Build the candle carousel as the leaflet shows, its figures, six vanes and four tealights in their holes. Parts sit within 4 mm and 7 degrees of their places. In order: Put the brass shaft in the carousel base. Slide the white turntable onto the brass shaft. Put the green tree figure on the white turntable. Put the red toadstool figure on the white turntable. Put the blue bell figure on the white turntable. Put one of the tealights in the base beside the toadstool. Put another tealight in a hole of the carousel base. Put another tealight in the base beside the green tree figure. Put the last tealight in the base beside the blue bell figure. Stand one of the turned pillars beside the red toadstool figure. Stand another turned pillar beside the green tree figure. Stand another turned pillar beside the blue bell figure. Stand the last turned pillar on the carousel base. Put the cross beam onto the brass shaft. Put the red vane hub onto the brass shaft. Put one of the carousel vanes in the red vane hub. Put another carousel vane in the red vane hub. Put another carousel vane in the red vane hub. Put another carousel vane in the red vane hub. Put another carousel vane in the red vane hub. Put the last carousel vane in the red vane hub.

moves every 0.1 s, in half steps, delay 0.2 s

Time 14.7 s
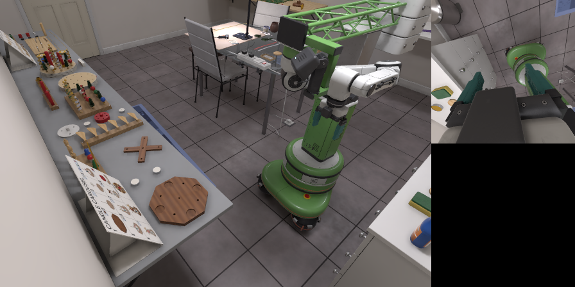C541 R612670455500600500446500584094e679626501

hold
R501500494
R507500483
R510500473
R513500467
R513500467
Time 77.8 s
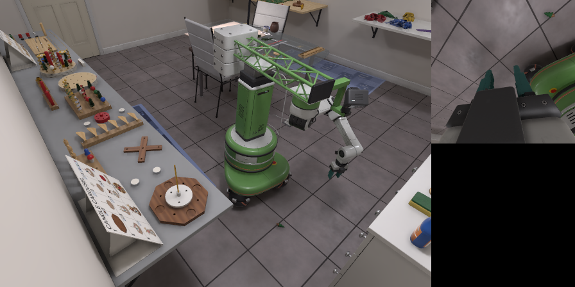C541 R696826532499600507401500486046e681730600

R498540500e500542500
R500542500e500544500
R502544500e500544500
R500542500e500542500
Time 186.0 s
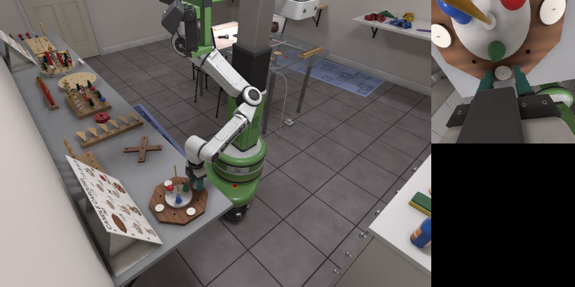C541 R478735437495600496439500579046e534657497

R438438530496496504500
R415438532495494507500
R396442528493492511500
R384448523491490511500
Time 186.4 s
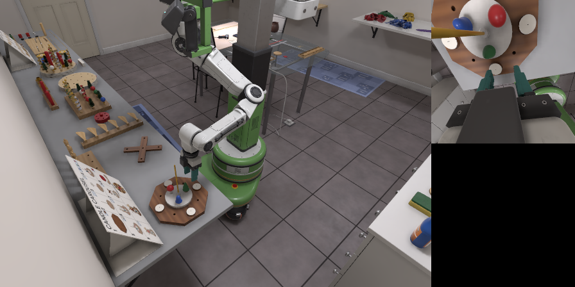C541 R470722441494600494438500578046e535654496

R377454519489490511500
R373458514489490511500
R370464508491490511500
R368470506491492511500e429520446
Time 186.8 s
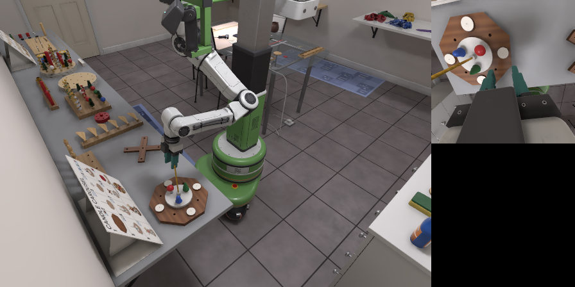C541 R447710446487598487432501574038e527659489

R368474504489492511500e423518449
R368476502489492511500e415516451
R368480502489492509500e410514456
R368482502489492509500e406508460
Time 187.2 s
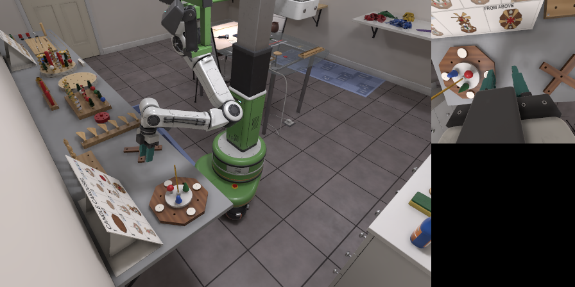C541 R420703447480596479427500569038e508665476

R366486502489492509500e404502465
R366488502489492509500e403498469
R366490502489492509500e401494475
R372494502489492507500e406490482
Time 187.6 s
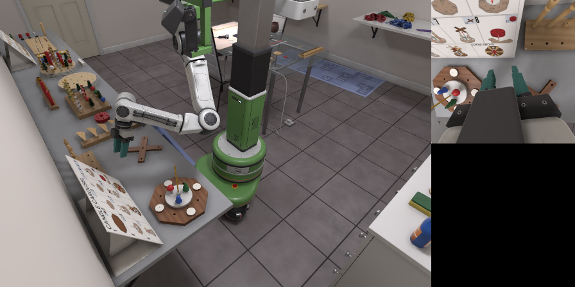C541 R393698448476593471423500564038e484667465

R378498501491494507500e413486488
R392502500491494507500e429488494
R411508498492496505500e448490499
R437514496494498505500e472494501
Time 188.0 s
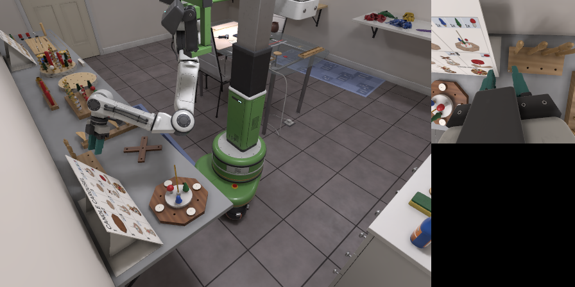C541 R366696449473589463420500560038e459665461

R463518491
R481516490
R489512493500500500500
R494510497
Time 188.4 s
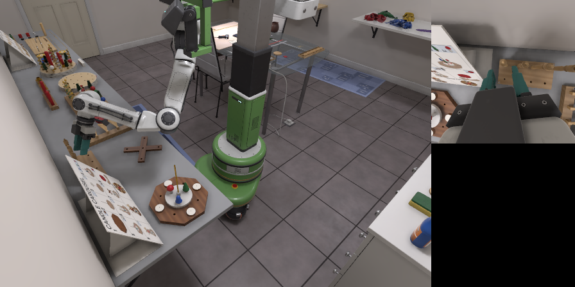C541 R352698449471587459418500558038e447663462

hold
hold
hold
R496504500
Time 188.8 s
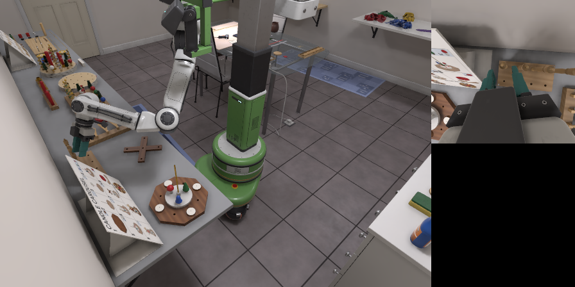C541 R351699448471587459418500558038e447663462

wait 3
R494508497
R491516493
R489526487
R486536483
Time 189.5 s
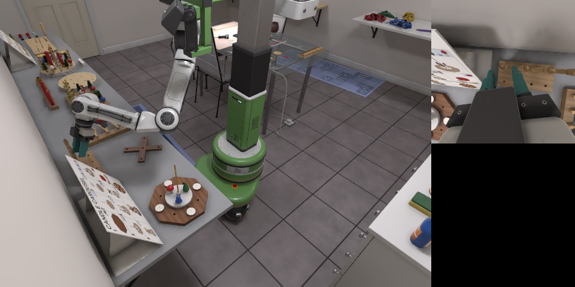C541 R351700448471587459418500558038e446663462

R484544479
R482546480
R484540483
R487532487500500500462
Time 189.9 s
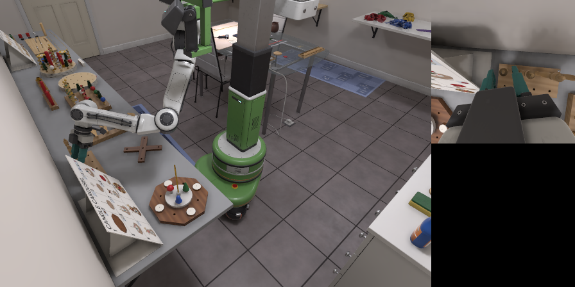C541 R349707444472587460418500558038e446665464

R491520493
R494512497
R496508498
hold
